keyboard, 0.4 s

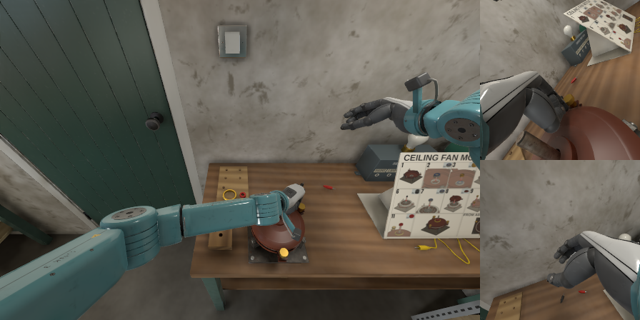R 284 250 417, -63 64 44, 57 0 82, 34, tips 15 22 124, 24 72 126, 7 71 125. L 189 532 348, 29 94 19, -60 33 -73, 0, tips 21 -44 80, 19 -41 122, 6 -44 74. Base. Head 0 43. Camera 631, 0 68 73, 100 0 0

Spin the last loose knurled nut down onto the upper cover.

L> d26 r1 s7 index -1 -1 -1
